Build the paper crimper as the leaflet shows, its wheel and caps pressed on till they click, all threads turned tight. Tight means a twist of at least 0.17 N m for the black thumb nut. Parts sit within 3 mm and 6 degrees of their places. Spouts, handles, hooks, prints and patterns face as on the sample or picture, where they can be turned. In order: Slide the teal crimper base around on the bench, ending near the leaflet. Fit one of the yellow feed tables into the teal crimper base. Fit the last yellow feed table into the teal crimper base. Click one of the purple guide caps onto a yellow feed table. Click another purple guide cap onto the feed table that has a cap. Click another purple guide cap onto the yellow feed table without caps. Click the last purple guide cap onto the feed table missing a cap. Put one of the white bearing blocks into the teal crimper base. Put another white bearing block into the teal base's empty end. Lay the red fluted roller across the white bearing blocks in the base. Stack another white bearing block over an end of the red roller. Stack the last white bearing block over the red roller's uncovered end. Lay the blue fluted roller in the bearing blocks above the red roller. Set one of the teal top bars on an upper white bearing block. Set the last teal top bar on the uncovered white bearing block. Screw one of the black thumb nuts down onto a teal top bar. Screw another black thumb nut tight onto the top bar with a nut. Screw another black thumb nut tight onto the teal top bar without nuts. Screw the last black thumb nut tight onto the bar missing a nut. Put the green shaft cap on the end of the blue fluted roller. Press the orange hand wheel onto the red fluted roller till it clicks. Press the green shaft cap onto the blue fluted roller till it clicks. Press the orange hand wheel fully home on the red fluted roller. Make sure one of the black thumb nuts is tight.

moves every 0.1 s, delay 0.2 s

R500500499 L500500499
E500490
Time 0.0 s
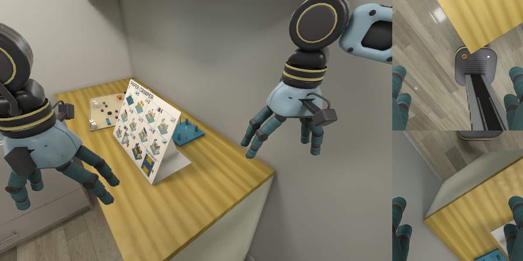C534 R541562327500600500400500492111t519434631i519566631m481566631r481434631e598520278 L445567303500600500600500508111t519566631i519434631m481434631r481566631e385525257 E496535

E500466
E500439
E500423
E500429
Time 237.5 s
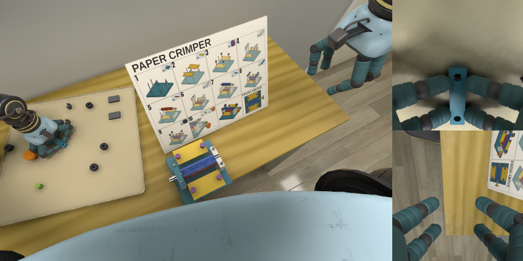C563 R566574320500600500455500589039t519472631i519528631m481528631r481472632e621545273 L381652315500600500546500589012t519514608i519486608m481486608r481514608e376553252 E487563

L501492498
L505482498500501500500
L512473497500502500500
L529470495500505500500
L546471492500507500500
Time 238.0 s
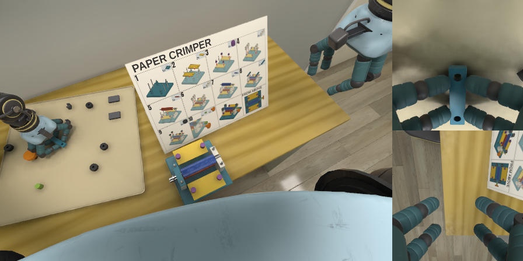C563 R566574320500600500455500589039t519472631i519528631m481528631r481472632e621545273 L382650314500600500546500589012t519514608i519486608m481486608r481514608e376552251 E487563

L561476490500509500500
L568481489500510500500e502491509
L571484488500510500500e506491514
L572486488500510499500e508492520
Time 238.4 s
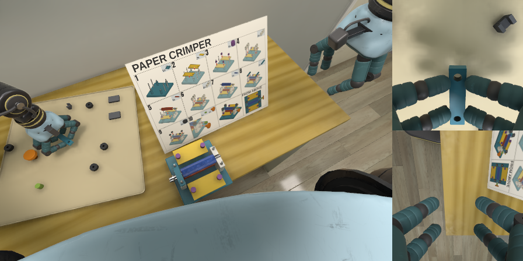C563 R566574320500600500455500589039t519472631i519528631m481528631r481472632e621545273 L396640313500600500552500585012t519514608i519486608m481486608r481514608e375549248 E487563

L572487487499510499500
L572487488499510499500
L573487488499510499500
L573487488500510499500
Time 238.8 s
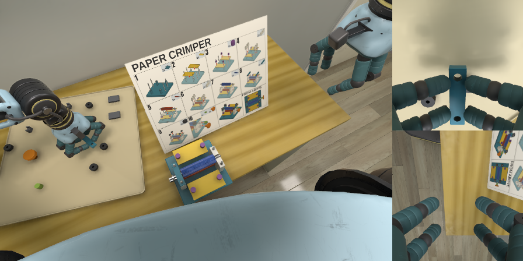C563 R566574320500600500455500589039t519472631i519528631m481528631r481472632e621545273 L418636309499600500561500579012t519514608i519486608m481486608r481514608e377546253 E487563

L573487487500510499500e525495539
L572487487500510499500e531493542
L572487487500510499500e536495543
L572486487500510499500
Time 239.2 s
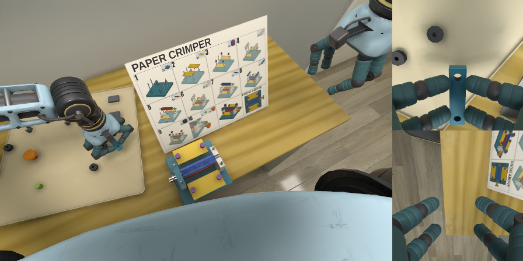C563 R566574320500600500455500589039t519472631i519528631m481528631r481472632e620545273 L440632306500600500569500572012t519514608i519486608m481486608r481514608e382545264 E487563

L572487487500510499500
L572486488500510499500
L572487488500510499500
L572487487500510499500
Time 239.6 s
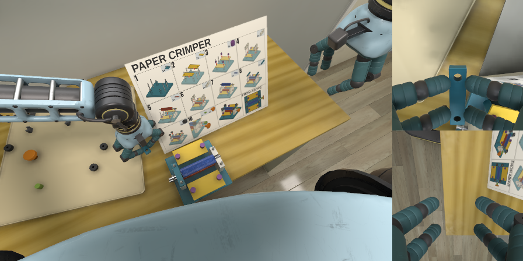C563 R566574320500600500455500589039t519472631i519528631m481528631r481472632e620545273 L460628303500600500576500565012t519514608i519486608m481486608r481514608e394544277 E487563

L572487487500510499500
L572487487500510499500e563500525
L572488487500510499500
L570492488500510499500
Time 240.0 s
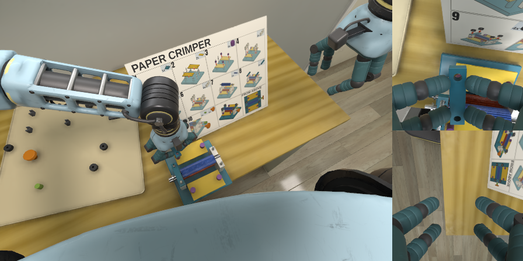C563 R566574320500600500455500589039t519472631i519528631m481528631r481472632e620545273 L485624300499600500583501556012t519514608i519486608m481486608r481514608e411545288 E487563

L558502489500509499500
L544511492500508499500
L527513494
L514509497501503499500
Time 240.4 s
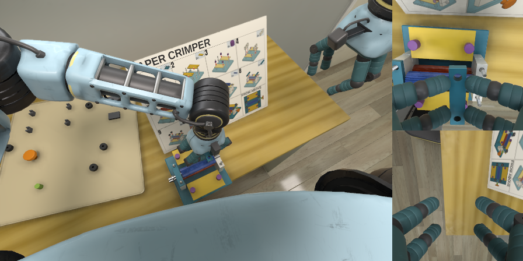C563 R566575320500600500455500589039t519472631i519528631m481528631r481472632e620545273 L505623296499600499588501547012t519514608i519486608m481486608r481514608e430545294 E487563

hold
hold
hold
L499500499
